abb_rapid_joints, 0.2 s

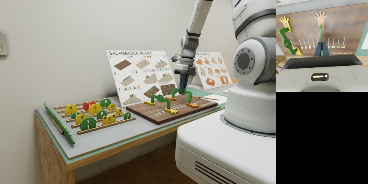R joints 30 26 121 9 36 -36, 447 -197 95, 1 11 -99, -2 -99 -11, 4. Torso joints 546. Base. Camera -97 521 293, 76 -61 -24, -62 -78 2
MoveAbsJ [29.8,26.4,120.7,9.3,36.0,-36.3], vmax, fine, tool0;
g_MoveTo 4.2;
Set_torso [545.8];
Set_base [0.0,0.0,0.0];

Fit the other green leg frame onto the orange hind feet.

MoveAbsJ [29.8,27.2,120.7,9.5,35.2,-36.6], vmax, fine, tool0;
g_MoveTo 0.3;
Set_base [0.2,0.0,0.0];
